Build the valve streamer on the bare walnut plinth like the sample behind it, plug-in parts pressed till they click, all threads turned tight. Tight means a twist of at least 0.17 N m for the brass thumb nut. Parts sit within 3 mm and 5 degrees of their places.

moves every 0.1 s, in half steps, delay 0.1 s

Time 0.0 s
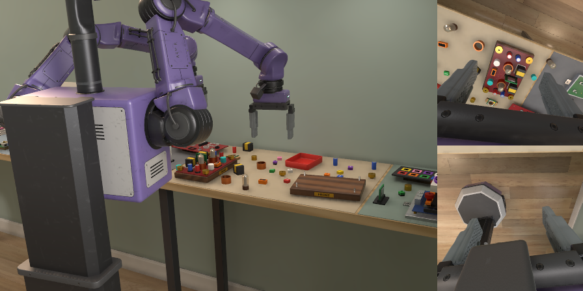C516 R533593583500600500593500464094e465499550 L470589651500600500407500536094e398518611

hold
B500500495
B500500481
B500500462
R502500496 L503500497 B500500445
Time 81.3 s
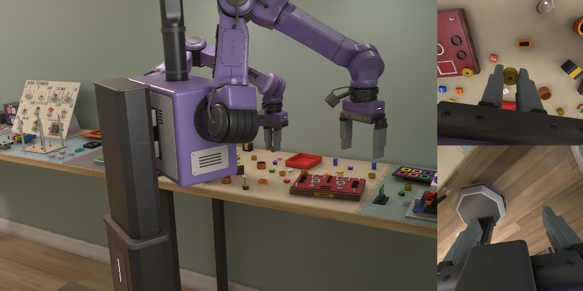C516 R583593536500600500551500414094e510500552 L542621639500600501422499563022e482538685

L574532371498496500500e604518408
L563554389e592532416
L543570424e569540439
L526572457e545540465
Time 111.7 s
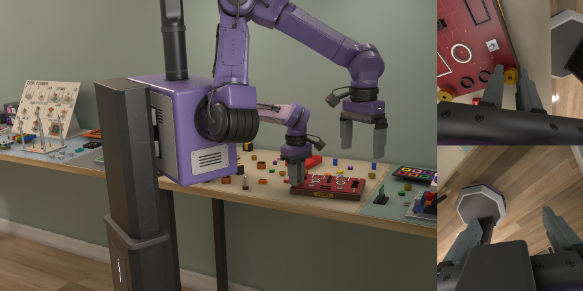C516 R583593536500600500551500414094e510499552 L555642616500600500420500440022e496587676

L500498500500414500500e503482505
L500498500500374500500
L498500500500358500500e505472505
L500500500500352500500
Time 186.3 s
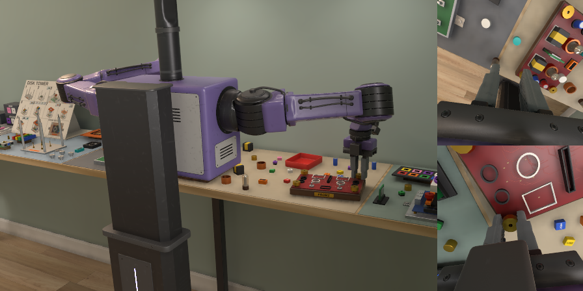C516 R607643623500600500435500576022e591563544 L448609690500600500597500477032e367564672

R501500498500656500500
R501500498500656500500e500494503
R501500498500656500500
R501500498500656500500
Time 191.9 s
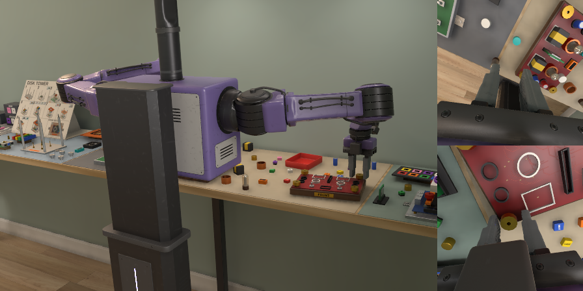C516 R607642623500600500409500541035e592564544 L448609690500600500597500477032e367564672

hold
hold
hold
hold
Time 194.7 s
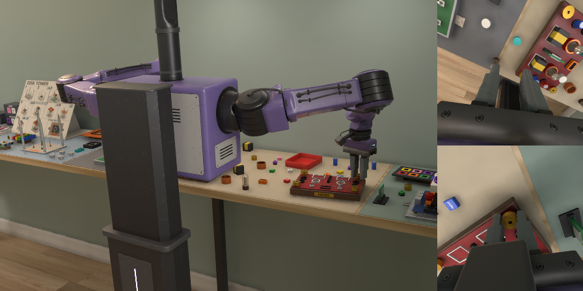C516 R607642623500600500551500414022e591556547 L448609690500600500597500477032e367564672

R500498500500656500500e498484509
R500498500500656500500
R500498500500656500500
R500498500500656500500e495476512
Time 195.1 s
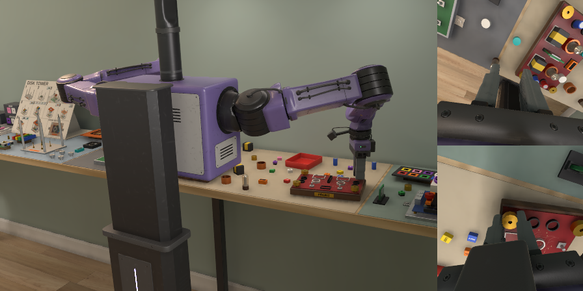C516 R607642623500600500473500404022e590553548 L448609690500600500597500477032e367564672

R500498500500650500500
R498498499500612500500
R498498499500568500500
hold
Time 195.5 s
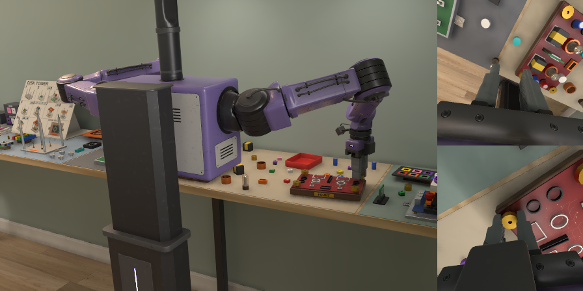C516 R607642623500600500420500440022e590550550 L448609690500600500597500477032e367564672

hold
hold
hold
R497498500500454500513e502510491
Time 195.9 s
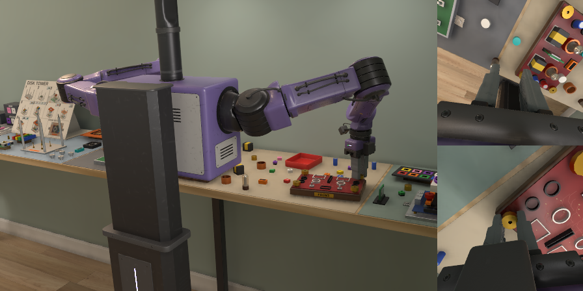C516 R607642623500600500417500444022e590549550 L448609690500600500597500477032e367564672

R497498500500408500500
R497498500500368500500e506526484
R500500500500352500500
R501500498500346500500
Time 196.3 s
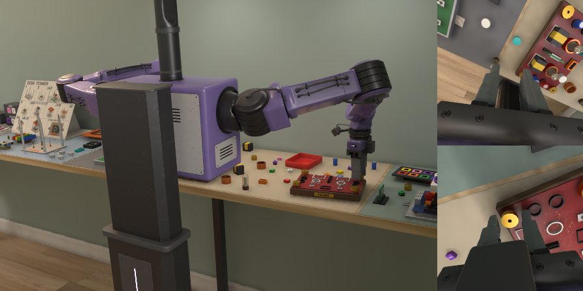C516 R607642623500600500457500410035e590552549 L448608690500600500597500477032e367564672

R501500498500346500500e504526485
R501500498500344500500
R500500500500344500500
R500500500500344500500
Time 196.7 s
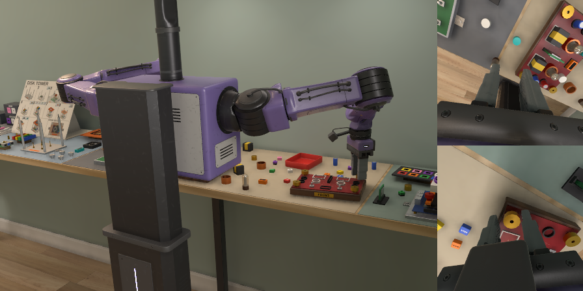C516 R607642623500600500535500406035e591556547 L448609690500600500597500477032e367564672

R500500500500344500500e502518494
R500500500500344500500
R500498500498344499500
R501498498498344499500
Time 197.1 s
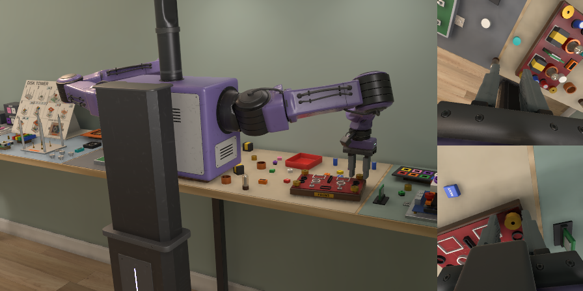C516 R607642623500600500587500451035e591557546 L448609690500600500597500477032e367564672

R500498500500344500500e501514493
R500500497500344500500
R500500500500344500500
R500500500500344500500e501514496
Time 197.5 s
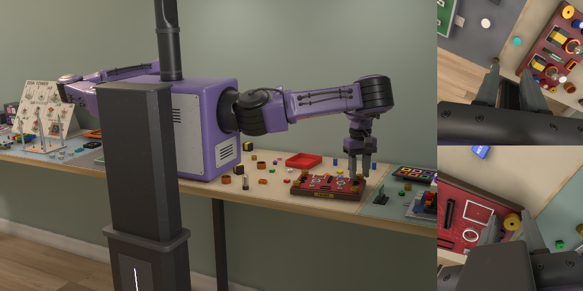C516 R607642623500600500592500539035e591560545 L448609690500600500597500477032e367564672

R500500500500344500500
R501500498498344499500
R501500498498344499500
R500498500500344500500e501512496
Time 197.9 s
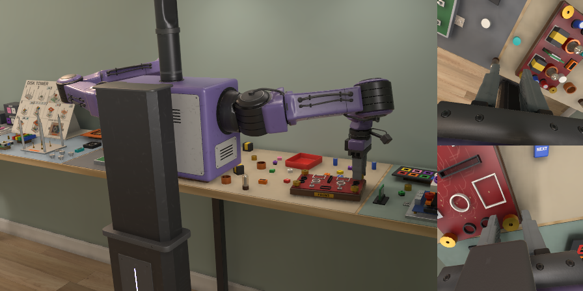C516 R607642623500600500535500594035e591561545 L448609690500600500597500477032e367564672

R500500500500344500500
R500500500500344500500
R500500500500344500500
R500500500500344500500e501514496
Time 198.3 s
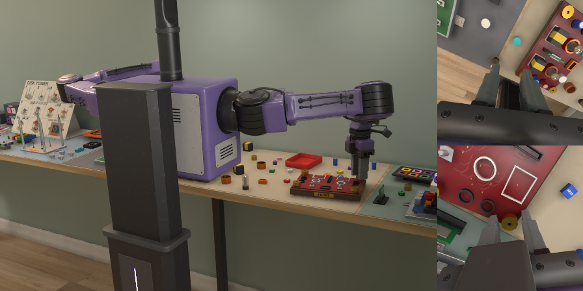C516 R607642623500600500457500590035e591563544 L448609690500600500597500477032e367564672

R500500500500344500500
R501500498500344500500
R501500498500350500500
R501500498500388500500
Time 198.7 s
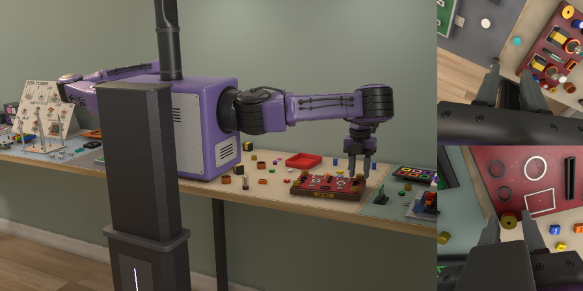C516 R607642623500600500405500531035e591565543 L448609690500600500597500477032e367564672

R500498500500432500500
hold
hold
hold
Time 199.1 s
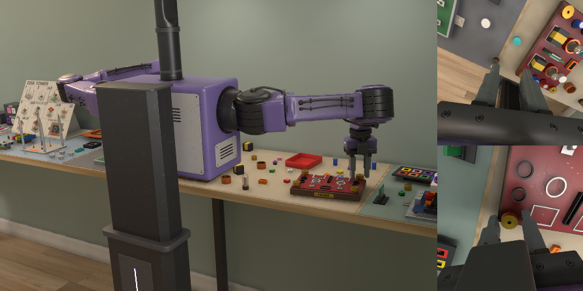C516 R607642623500600500400500502035e591565543 L448609690500600500597500477032e367564672

hold
R500500500500546500465
R500500500500590500500e500498503
R499500502500630500500
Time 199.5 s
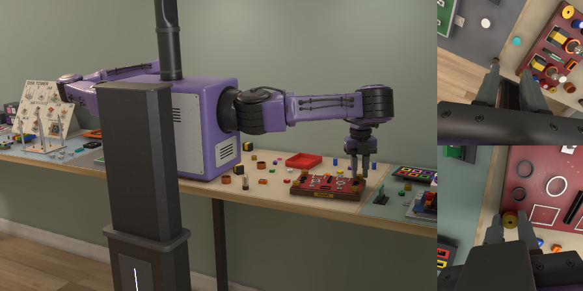C516 R607642623500600500401500517022e591564543 L448609690500600500597500477032e367564672

R499500502500648500500
R499500502500654500500e500496503
R500500503500656500500
R500500503500656500500
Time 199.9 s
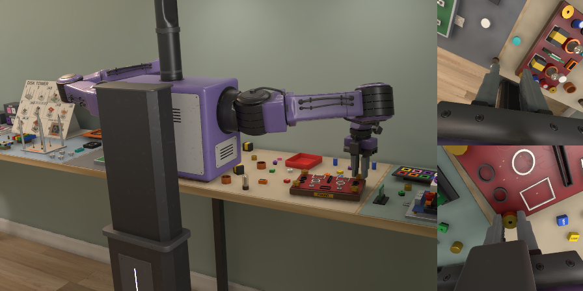C516 R607642623500600500441500581022e591564544 L448608690500600500597500477032e367564672

R500500503500656500500
R500500503500656500500
R500500503500656500500e499488502
R502500501501656498500
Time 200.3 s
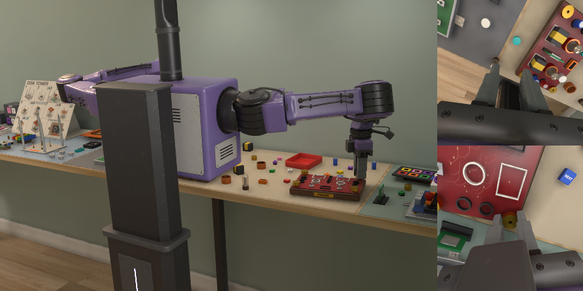C516 R607642623500600500518501598022e591562545 L448608690500600500597500477032e367564672

R502500501501656498500
R502500501501658498500e500494503
R502502501500658500500
R503502500500658500500
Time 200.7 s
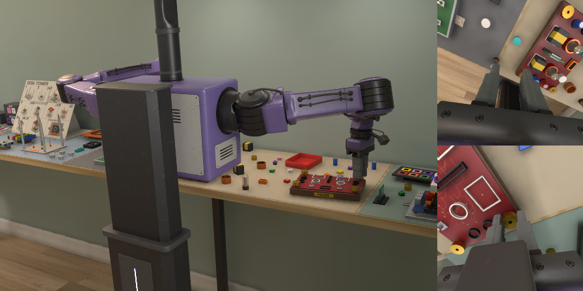C516 R607642623500600500584500555022e591560545 L448608690500600500597500477032e367564672

R503502500500656500500
R503502500500656500500
R503502500500656500500e499490502
R503502500500656500500
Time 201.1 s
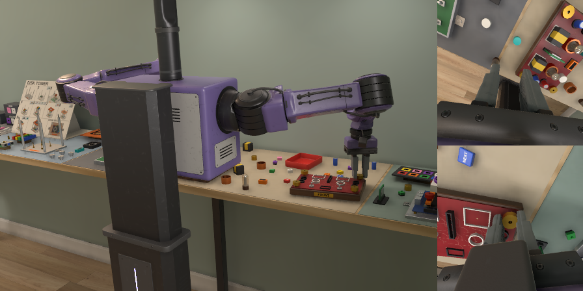C516 R607642623499600500597500477022e591558546 L448609690500600500597500477032e367564672

R504502498501656498500
R503502497501656498500
R503502497500658500500e497482503
R503502497500658500500
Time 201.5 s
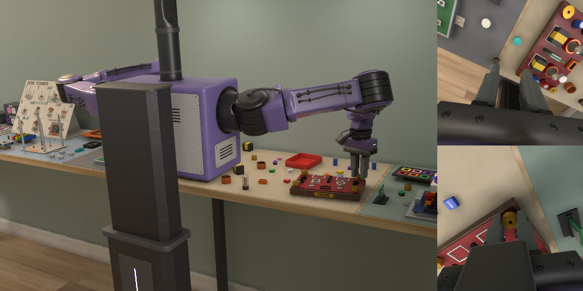C516 R607642623500600500551500414022e591556546 L448609690500600500597500477032e367564672

R501502498500658500500e498484506
R501502498500656500500
R501502498500656500500
R500502497500656500500e495476512
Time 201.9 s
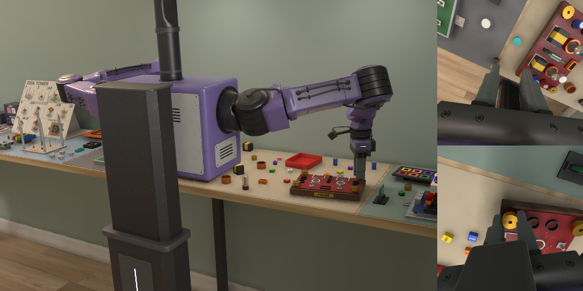C516 R607642623500600500472500404022e590553548 L448609690500600500597500477032e367564672

R500502497500650500500e495478512
R500502497500612500500
hold
R500502497500530500500
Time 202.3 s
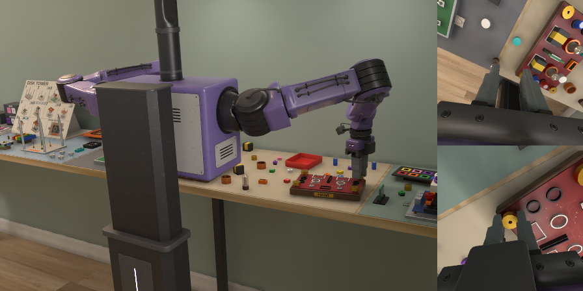C516 R607642623500600500420500440022e590550549 L448609690500600500597500477032e367564672

hold
hold
hold
R499502494500454500513
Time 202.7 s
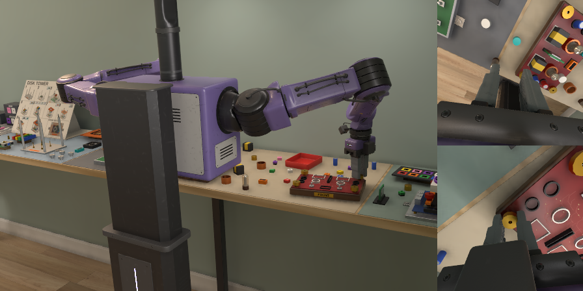C516 R607642623500600500417500445022e590550550 L448609690500600500597500477032e367564672

R499502494500410500500e505520488
R500502497500368500500
R500500500499352502500e506530487
R500500500499348502500
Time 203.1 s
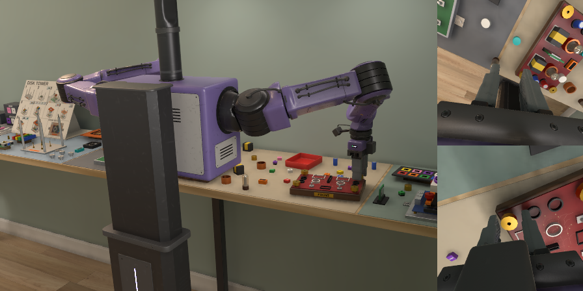C516 R607642623500600500456500410035e590552548 L448608690500600500597500477032e367564672

R500500500499346502500
R501500498500346500500
R501500498500346500500e502518491
R500500497500346500500
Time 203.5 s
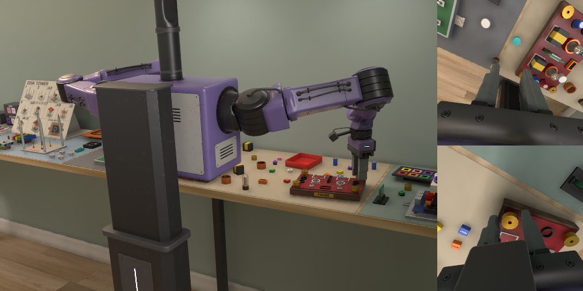C516 R607642622499600500533500406035e591555547 L448609690500600500597500477032e367564672

R500500500500346500500
R500500500499344502500
R500500500499344502500e503518497
R500500500499344502500
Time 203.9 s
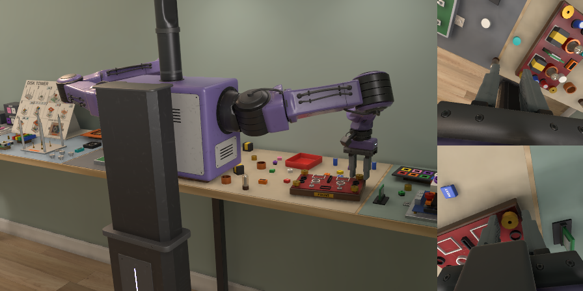C516 R607642623499600499591500459035e591558546 L448608690500600500597500477032e367564672

R501500498500346500500
R501500498500346500500
R501500498500346500500
R500500500499346502500e501516496
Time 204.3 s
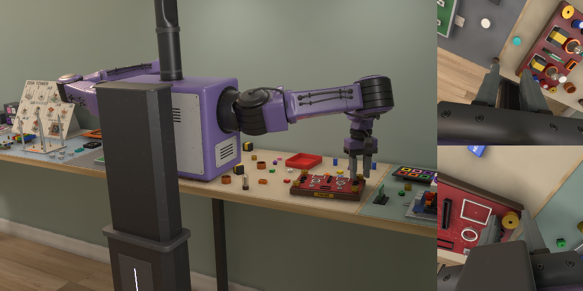C516 R607642622500600499593501536035e591560545 L448609690500600500597500477032e367564672

R500502500499346502500
R500502500499344502500
R501500498500344500500
R500500500502344501500
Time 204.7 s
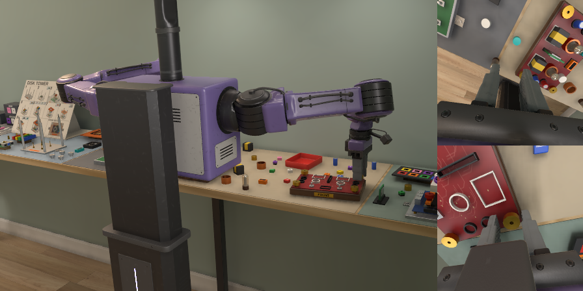C516 R607643622500600498538501592035e591562545 L448609690500600500597500477032e367564672

R500500500502346501500
R500500500499346502500e501516496
R500500500500346500500
R500500500500346500500
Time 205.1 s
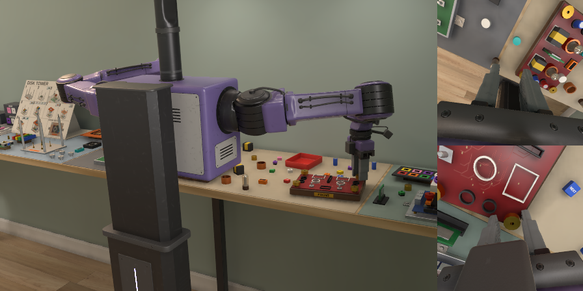C516 R607642622501600499460501592035e591564544 L448609690500600500597500477032e367564672

R500500500500346500500
R500500500499344502500
R500500500499352502500
R500500500499390502500
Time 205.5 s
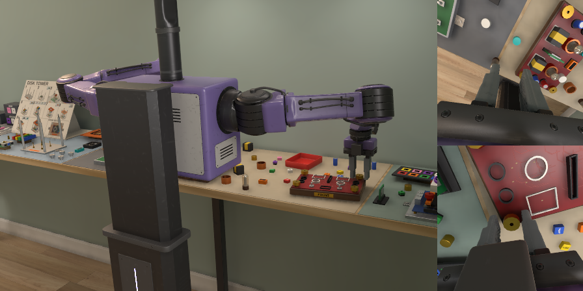C516 R607643622501600499407501536035e591565543 L448609690500600500597500477032e367564672

R500500500500434500500
hold
hold
hold
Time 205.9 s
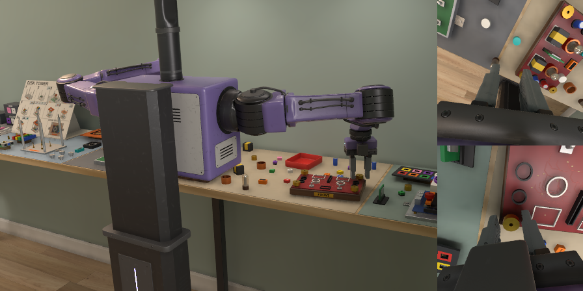C516 R607643622501600500400501508035e591565543 L448609690500600500597500477032e367564672

hold
R500500500500544500465
R500500500500590500500e500498500
R497500500500630500500
R499500502500648500500
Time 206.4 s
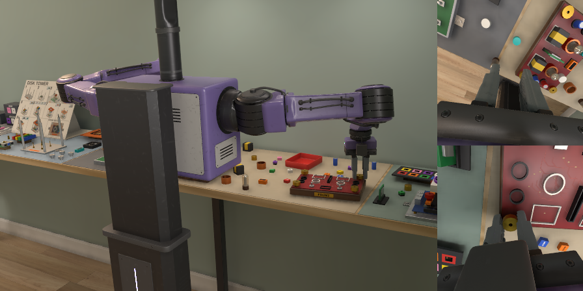C516 R607643622501600499405501530022e591564544 L448609690500600500597500477032e367564672

R499500502500654500500
R499500502500656500500e501494506
R500500503500656500500
R500500503500656500500
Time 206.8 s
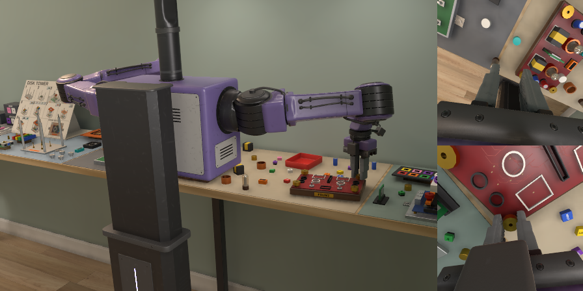C516 R607643623500600499446501584022e591563544 L448609690500600500597500477032e367564672

R500500503500656500500
R503500503500656500500e501494506
R503500503499656502500
R503500503499656502500
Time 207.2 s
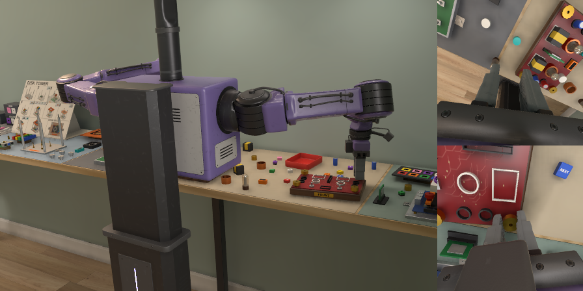C516 R607643623499600499533501594022e591562545 L448609690500600500597500477032e367563672

R504500501499656502500
R504500501500656500500
R504500501500652500500e499488502
R504500498499642502500
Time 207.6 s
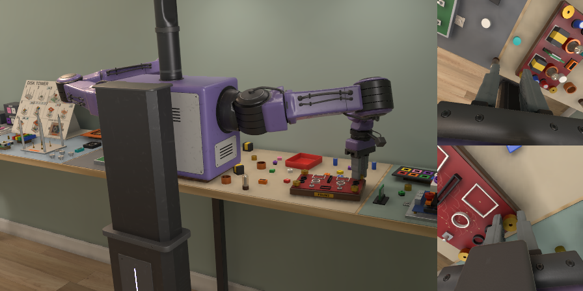C516 R607643623498600500591501542022e591560546 L448609690500600500597500477032e367563672

R504500498499618502500
R504500498499592502500
R503500500499572502500
R503500500499562502500
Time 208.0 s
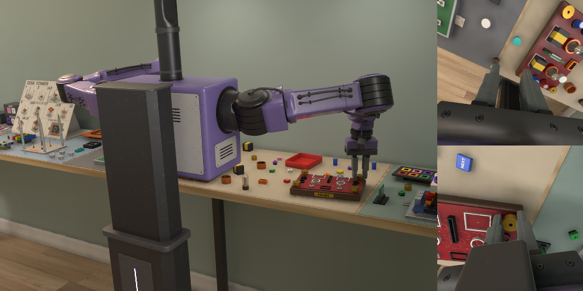C516 R607643623499600501598502482022e591558546 L448609690500600500597500477032e367564672

R503500500499558502500e500500500
R501500498500556500500
R503500497500556500500
R503500497500556500500
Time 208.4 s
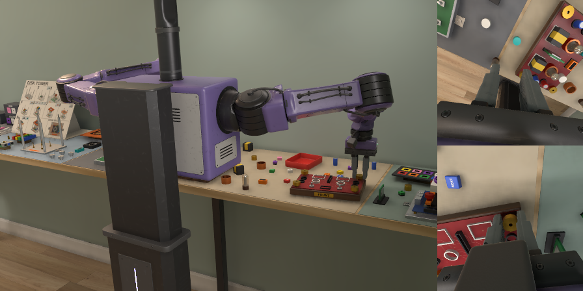C516 R608643623499600501588502453022e591558546 L448609690500600500597500477032e367564672

R503500497500556500500
R503500497500556500500
R503500497500554500500
R503500497500554500500
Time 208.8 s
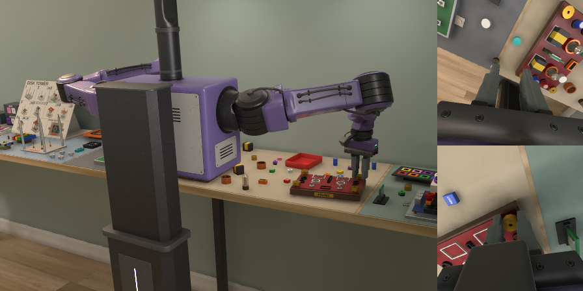C516 R608643623499600502571502429022e591557546 L448609690500600500597500477032e367564672

R501500498500554500500
R501498498499556502500
R501498498499556502500e500500500
R503498497499556502500
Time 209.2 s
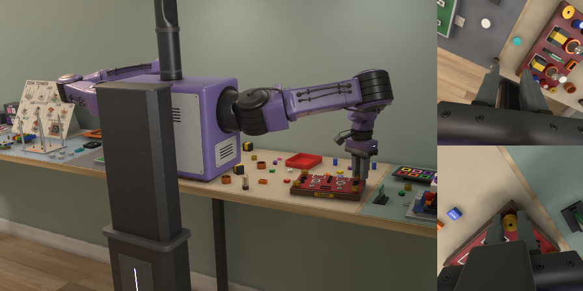C516 R608643623499600502548502412022e591556547 L448609690500600500597500477032e367564672

R501498498500556500500
R501498498500554500500
R501498498500546500500
R500500500500494500500
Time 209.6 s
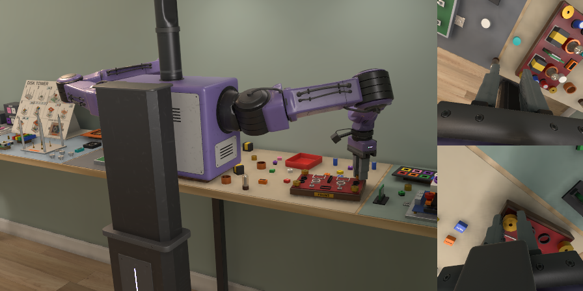C516 R608643623499600501524501403022e591556546 L448609690500600500597500477032e367563672

hold
hold
hold
hold
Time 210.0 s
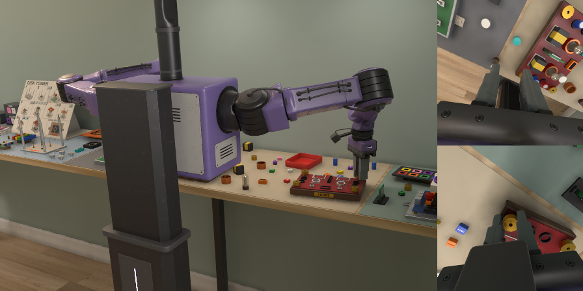C516 R608643623499600501525501403022e591555547 L448609690500600500597500477032e367563672

R500500500500508500500
R500500500500516500500
R500500500500518500500
hold
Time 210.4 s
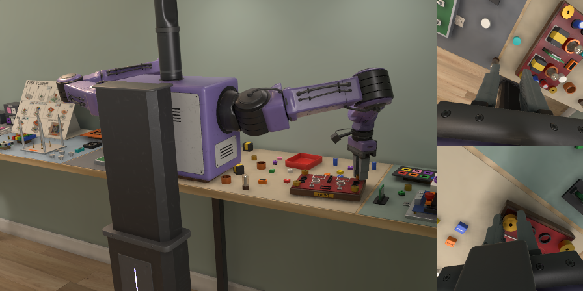C516 R608643623499600501523501403022e591555547 L448609690500600500597500477032e367563672

hold
hold
hold
R500500500500502500528
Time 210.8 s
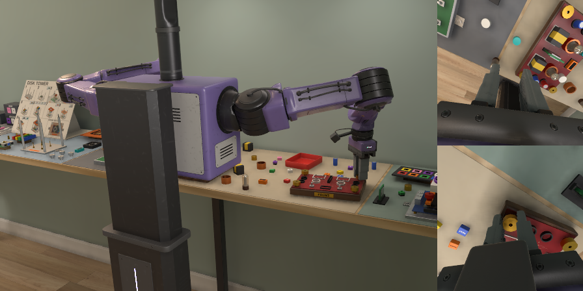C516 R608643623499600501519501402022e591555547 L448609690500600500597500477032e367563672

hold
hold
hold
R497496500
R492474506
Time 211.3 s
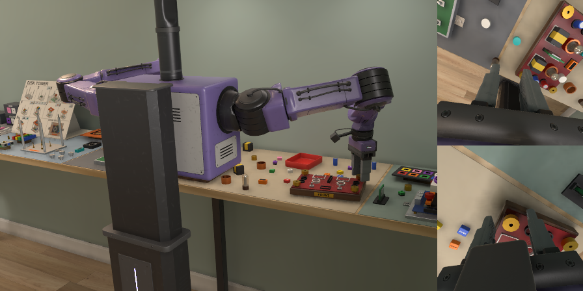C516 R608643623499600501519501402050e591555547 L448609690500600500597500477032e367563672

R480454515500496500500e498490496
R453444539500490500500
R422452560500484500500
R394466581500478500500
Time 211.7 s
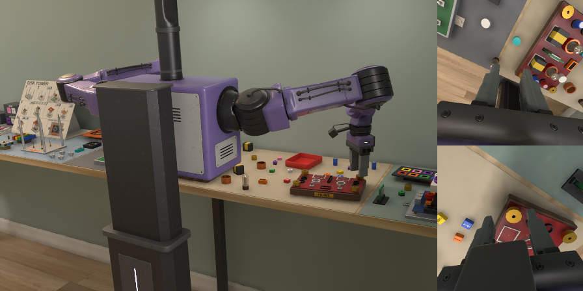C516 R604637626499600501521501402050e590552549 L448608690500600500597500477032e367563672

R382482592500476500500e490470588
R376492597500474500500e485476599
R374498596500474500500e480482606
R373498597500474500500e473486610
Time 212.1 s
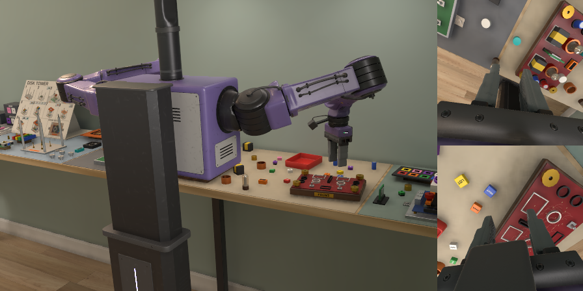C516 R587634639500600501533501405050e589548563 L448609690500600500597500477032e367563672

R373500597500474500500
R372500599500474500500
R372500599502472501500e451494613
R373500597502472501500e445506613
